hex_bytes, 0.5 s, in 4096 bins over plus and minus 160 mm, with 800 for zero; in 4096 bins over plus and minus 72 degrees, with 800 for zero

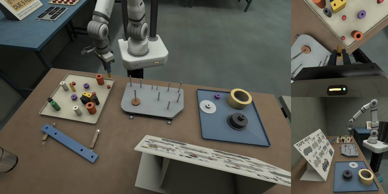R -202 551 611, -1 100 0, -68 -1 74, 17. Base. Camera 721, 1 79 61, 100 -2 0

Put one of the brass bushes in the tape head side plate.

3F33C7664800800800FFF800800800
